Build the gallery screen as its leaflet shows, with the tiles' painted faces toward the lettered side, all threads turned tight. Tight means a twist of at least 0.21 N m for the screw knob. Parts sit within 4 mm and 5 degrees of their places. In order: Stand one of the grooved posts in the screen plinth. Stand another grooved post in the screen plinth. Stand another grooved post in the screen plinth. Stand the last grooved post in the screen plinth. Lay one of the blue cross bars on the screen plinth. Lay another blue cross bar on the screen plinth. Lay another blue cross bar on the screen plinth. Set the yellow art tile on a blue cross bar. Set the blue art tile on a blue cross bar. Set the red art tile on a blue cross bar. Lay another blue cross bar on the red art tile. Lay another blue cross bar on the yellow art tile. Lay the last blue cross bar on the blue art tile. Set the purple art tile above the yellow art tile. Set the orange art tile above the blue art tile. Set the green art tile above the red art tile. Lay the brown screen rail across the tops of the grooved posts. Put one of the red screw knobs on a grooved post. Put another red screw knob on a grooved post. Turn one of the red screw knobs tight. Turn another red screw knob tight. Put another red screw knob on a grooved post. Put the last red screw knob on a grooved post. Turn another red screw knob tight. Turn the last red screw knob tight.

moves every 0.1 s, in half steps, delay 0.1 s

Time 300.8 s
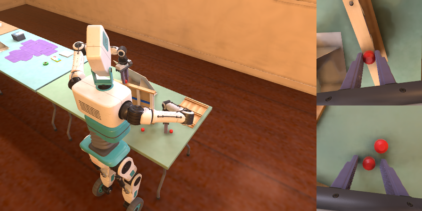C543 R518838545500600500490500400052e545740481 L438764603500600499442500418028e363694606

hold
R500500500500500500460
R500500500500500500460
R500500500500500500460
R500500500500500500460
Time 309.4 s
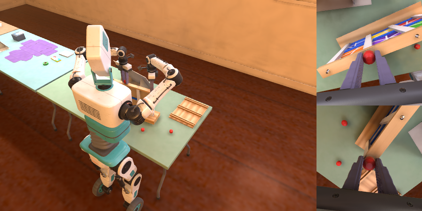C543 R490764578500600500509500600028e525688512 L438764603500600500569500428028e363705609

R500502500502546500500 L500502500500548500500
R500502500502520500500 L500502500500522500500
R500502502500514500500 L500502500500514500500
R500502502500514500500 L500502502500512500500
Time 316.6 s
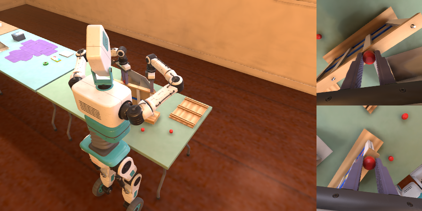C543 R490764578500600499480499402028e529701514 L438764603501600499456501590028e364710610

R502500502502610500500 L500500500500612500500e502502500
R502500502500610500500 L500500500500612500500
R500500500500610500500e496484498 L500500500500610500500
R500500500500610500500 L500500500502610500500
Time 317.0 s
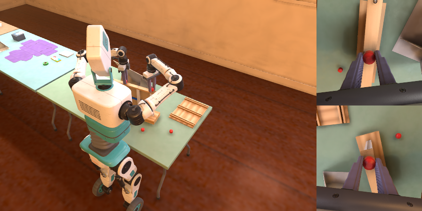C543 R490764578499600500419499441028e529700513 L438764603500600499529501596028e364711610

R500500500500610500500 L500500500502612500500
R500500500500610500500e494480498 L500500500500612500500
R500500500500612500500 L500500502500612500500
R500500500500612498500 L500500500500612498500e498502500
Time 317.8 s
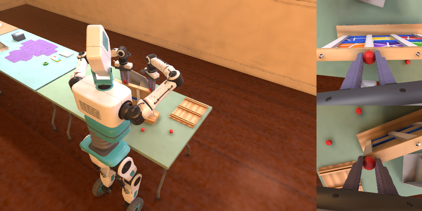C543 R490764578500600500460500592028e526691512 L438764603500600499586500449028e365715611

R502500500500610500500e490476496 L500500500500612498500e498502500
R500500500500610500500 L500500500500612498500
R500500500500610500500 L502500500500604500500
R500500500500610500500e486476498 L502500500500564500500
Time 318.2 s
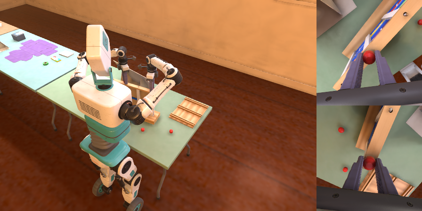C543 R490764578500600500532500595028e525687512 L438764603500600500530500405028e365716611

R500500500500604500500 L500500500500522500500
R500500500500564500500
R500500500500522500500
hold
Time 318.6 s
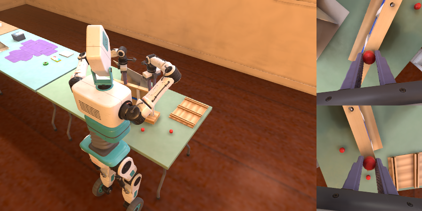C543 R490764578499600500580501560028e522683511 L438764603500600500511500401028e366716611

hold
R500500500500498500510 L500500500500498500510
R500500500500494500500 L500500500500494500500
R500500500500482500500 L500500500500482500500
R500500502500464500500 L500500500500464500500
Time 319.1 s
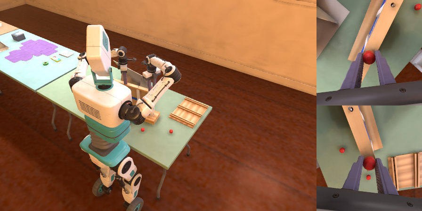C543 R490764578500600500579501561028e522683511 L438764603500600500513500401034e366716611

R500500502500432500500e506510500 L500500500500432500500e496492500
R502500500500404500500 L500500500500402500500
R500500498500394500500 L500500500500388500500
R500500500502390500500e512520502 L500500500500384500500
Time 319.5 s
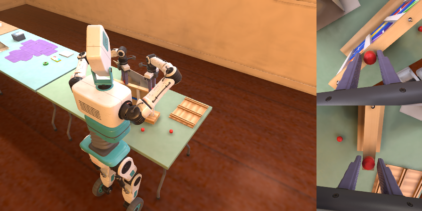C543 R490764578500600499541501591038e524686512 L438764603500600500559500419038e365715611

R500502500500390500500 L500500500500384500500
R500500500500390500500 L500500500500384500500e498486498
R500500500500390500500e506518502 L500500500500386500500
R500500500500390498500 L500498500500386500500
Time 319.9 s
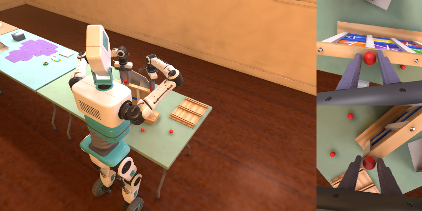C543 R490765578500600500459500591038e526691512 L438765603500600500600500494038e365714611

R500500500500390498500 L500500500498384500500
R500502500500390500500e506516502 L500502500498384500500
R500500500500390500500 L500500500500386502500
R500500500500390500500 L500498500500386502500
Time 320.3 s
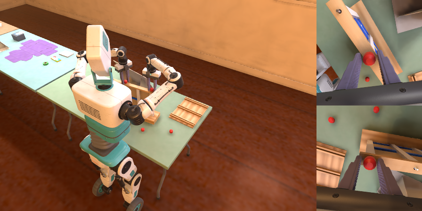C543 R490765578500600500405500531038e528695513 L438765603501600499568500573038e364712610

R500500500500390500500e504514502 L500500500500384500500
R500500500500390500500 L500500500500384500500
R500500500500390498500 L500500500500386500500e500486498
R500500500500390500500 L500500500498386500500
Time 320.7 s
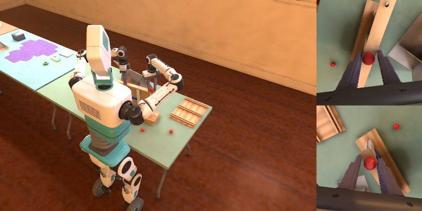C543 R490764578500600500414500450038e529699513 L438764603500600500488500599038e364711610

R500500500500390500500e502510502 L500500500498384500500
R500500500500390500500 L500500500500384500500
R500500500500390500500 L500500500500386502500
R500502500500390500500e502510502 L500500500500386500500e500488498
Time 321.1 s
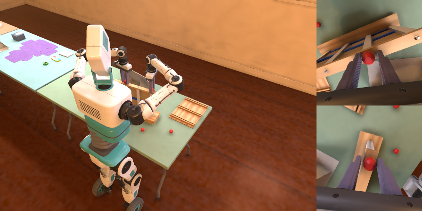C543 R490764578500600500490500400038e529703514 L438764603500600500410500544038e364709610

R500500500502390500500 L500500500500384500500
R500500500502390500500 L500500498500384500500
R500500500500390500500e500510502 L500500500498384500500
R500500500500390498500 L500500500498386500500e498490498
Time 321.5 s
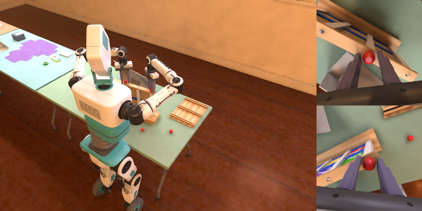C543 R490765578500600500559500420038e530705514 L438764603500600500405500469038e364707610

R500500500500390498500 L500500502500386500500
R500500500500390500500 L500500500500392500500
R500502500500390500500 L500500500500434500500
R500500500500398500500e500504500 L500500500500478500500
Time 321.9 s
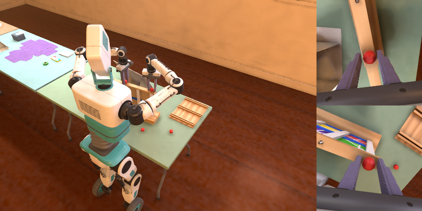C543 R490765578500600500600500491038e530707515 L438764603500600499461500408038e363705609

R500500500500436500500 Le500492498
L500498500500500500500
hold
R500500500 L500502500
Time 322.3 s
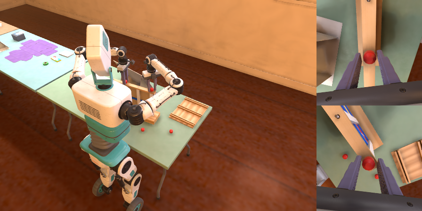C543 R490765578500600500592500539038e530707515 L438764603500600499470500405038e363704609

hold
hold
R500500500500502500462 L500500500500502500463
R500500500500506500500 L500500500500506500500
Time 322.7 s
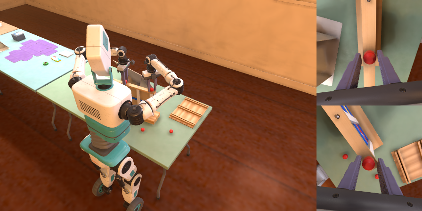C543 R490765578500600500592500539038e530707515 L438764603500600499470500405038e363704609

R500500500500518500500 L500500500500518500500
R500500500500534500500 L500500500500536500500
R500500500500566500500 L500500500500568500500
R500500500500596500500 L500500500500600500500
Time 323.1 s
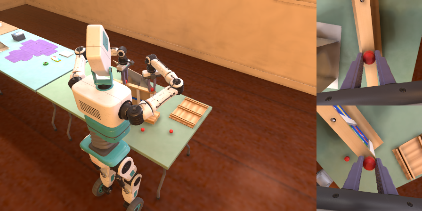C543 R490765578500600500597500525028e530707515 L438764603500600499456500410028e363705609

R500500500500608500500e500488498 L500500500500612500500e502506500
R500500500500610500500 L500500500500614500500
R500500500500610500500 L500500500500616500500
R500500502502610500500e500488496 L500500500500616500500
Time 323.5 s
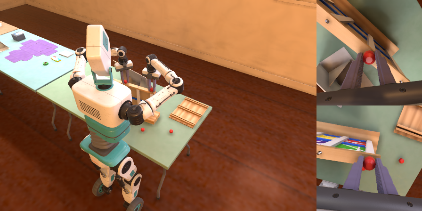C543 R490765578500600500587500450027e530705514 L438764603500600499405500469028e363707610

R500500502502610500500 L500500500500616500500
R500500500500610500500e500486496 L500500500500616500500e500504500
R500500500500610500500 L500500500500614500500
R500500500502610500500 L500500500500614498500
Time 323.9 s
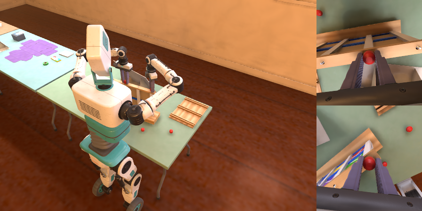C543 R490765578500600499521499402027e529703514 L438765603500600499416500554028e364709610

R500500500502610500500e498484496 L500500500500616498500
R500500502502610500500 L500500500500616500500
R500500502502610500500 L500500500500616500500e502502500
R502500502502610500500 L500500500500614500500
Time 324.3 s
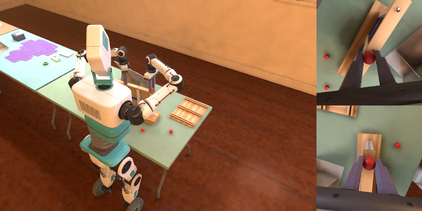C543 R490765578500600499441499419027e529700514 L438765603500600499488501599028e364711610

R502500502502610500500e498484496 L500500500500614500500
R500500500500612500500 L500500500500616500500
R500500500500610498500e494480498 L500500500500616498500
R500500500500610498500 L500500500500616500500
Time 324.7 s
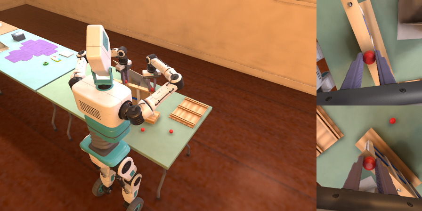C543 R490765578499600500400499490027e528697513 L438765603500600500568500573028e365713610

R500500500500610500500 L500500500500616500500
R502500500500610500500e494480496 L500500500500614500500e500502500
R500500500500610498500 L500500500500614500500
R500500500500610498500 L500500500500616500500
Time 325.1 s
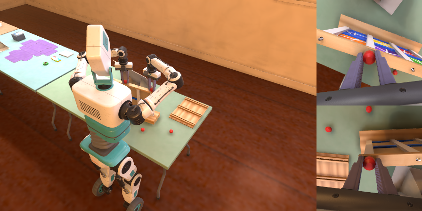C543 R490765578499600500426500567027e527693512 L438765603500600500600500494028e365714611

R500500500500610500500e492478496 L500500500500616500500
R502500500500610500500 L500500500500616500500
R500500500500610500500 L500500500500616500500e502500500
R500500500500610500500 L500500500500606500500
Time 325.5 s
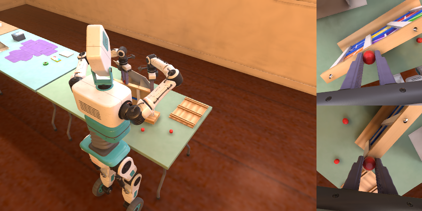C543 R490765578499600500511500599027e525688512 L438765603500600500549500413028e365716611

R500500500500610500500e486474498 L500500500500566500500
R500500500500602500500 L500500500500524500500
R500500500500564500500
hold
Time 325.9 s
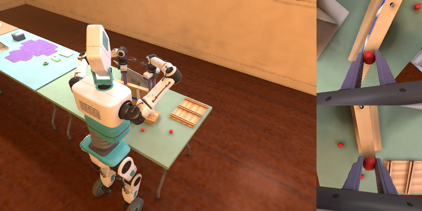C543 R490765578500600500573501568027e523684511 L438765603500600500511500401028e365716611

R500500500500504500500
hold
hold
R500500500500498500510 L500500500500498500510
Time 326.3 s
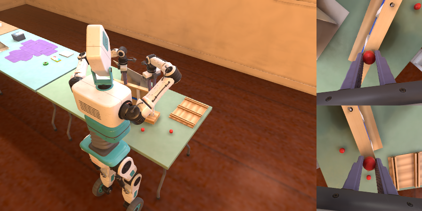C543 R490765578500600500580500560027e523684511 L438765603500600500511500401028e365716611

R500500500500494500500 L500500500500494500500
R500500500500480500500 L500500500500482500500
R500500500500464500500 L500500500500464500500
R500500500500434500500e506510500 L500500500500430500500
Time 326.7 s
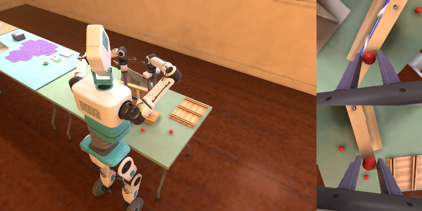C543 R490765578500600500573500568037e523684511 L438765603500600500521500402038e365716611

R500500500500404500500 L500500500500400500500
R500500500500392500500 L500500500500388500500
R500500500500390500500e510520502 L500500500500386500500e498490500
R502500500500390500500 L500500502500386502500
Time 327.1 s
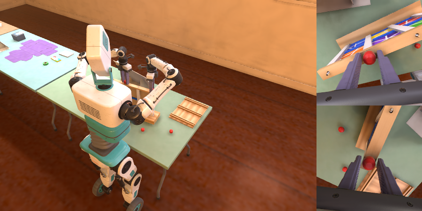C543 R490765578500600500510500599037e525688512 L438765603500600500582499443038e365716611

R500500500500390500500 L498498500500384500500
R500500502500390500500e506518502 L500500498500384500500e496492500
R500500500500390500500 L500500500498386500500
R500500500500390500500 L500500500498386500500
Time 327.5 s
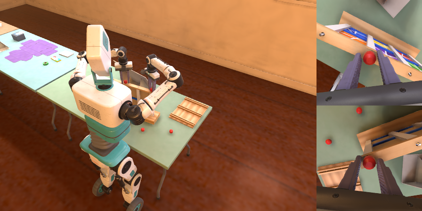C543 R490765578500600500433500574037e527693512 L438765603500600500596500526038e365714611

R500502500500390500500e504514502 L500500500500384502500e500490500
R500500500500390500500 L500500500500384502500
R500500500500390498500 L500500500500384500500
R500500500500390498500e504514502 L500500500500386500500
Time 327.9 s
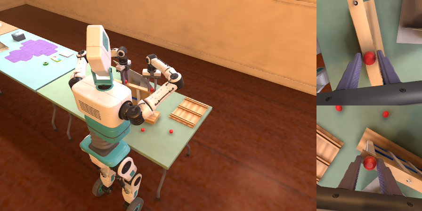C543 R490765578500600500401500489037e528698513 L438765603500600500531500595038e364712610

R500500500500390500500 L500500500500386500500
R500500500500390500500e504512500 L500500500500384500500e498488498
R500502500500390500500 L500500500498384502500
R500500500500390500500 L500498500498386500500
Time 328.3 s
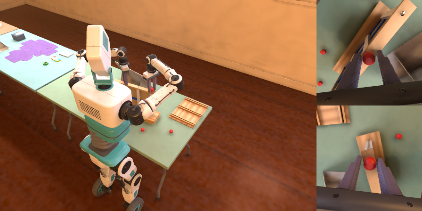C543 R490765578500600500434500425037e529700513 L438765603500600500456500590038e364711610

R500500500500390500500e504510500 L500500500500386500500e498490498
R500500500500390500500 L500500500500384500500
R500500500500390500500 L500500500500384500500
R500500500500390500500e502508500 L500500500500386500500e498490498
